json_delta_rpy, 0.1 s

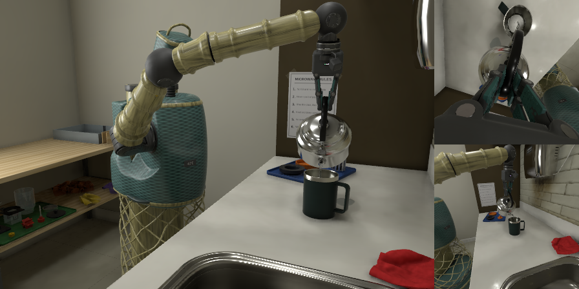R 816 84 308, -12 17 -98, -81 -59 0, 15. Camera 1461 -789 407, -79 58 -21, 60 80 0

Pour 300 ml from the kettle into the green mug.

{"arm": {"position": {"x": 2.3, "y": -1.6, "z": 0.8}, "rotation": {"roll": 0.7, "pitch": 0.6, "yaw": -0.1}, "grip": 0.00}}
